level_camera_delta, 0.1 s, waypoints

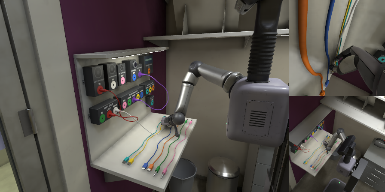R 136 524 1024, 32 62 71, -91 0 41, 8, tips 13 25 104, 13 53 106, 6 37 62, -9 34 56. Base. Camera 534, -1 30 96, 100 4 0

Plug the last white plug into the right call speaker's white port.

R500500500500499500492t500504500i501495500m500500500r500500500 B501500500
